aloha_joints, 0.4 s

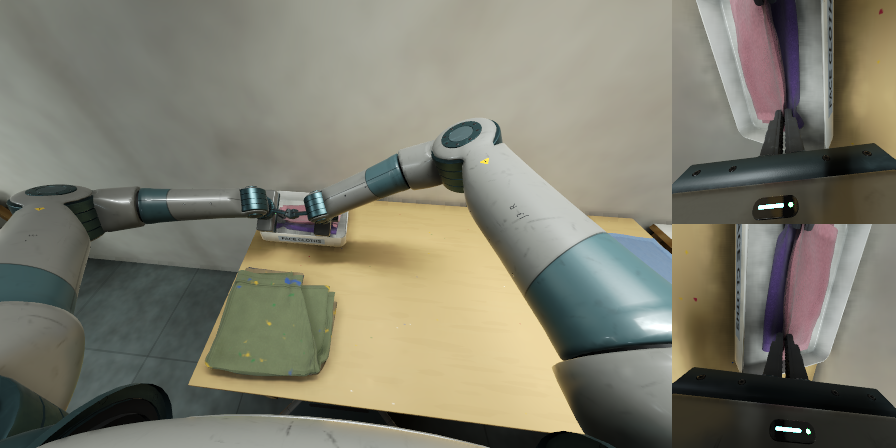R joints 92 -3 -125 86 -125 60 19, 689 88 853, 55 0 -84, 84 -1 55, 6. L joints 75 48 -99 107 39 -61 -15, 692 264 853, 55 -1 -84, -84 1 -55, 5. Torso joints 749. Base. Head 5 48. Camera 135 9 1472, 66 6 -75, 9 -100 0
[1.302, 0.829, -1.735, 1.866, 0.689, -1.066, -0.253, 0.04, 1.605, -0.052, -2.174, 1.508, -2.173, 1.055, 0.335, 0.04, 0.749, 0.000, 0.000, 0.000, 0.089, 0.838]

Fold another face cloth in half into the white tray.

[1.284, 0.838, -1.736, 1.888, 0.647, -1.070, -0.226, 0.05, 1.598, -0.058, -2.186, 1.528, -2.202, 1.068, 0.375, 0.05, 0.749, 0.000, 0.000, 0.000, 0.088, 0.838]
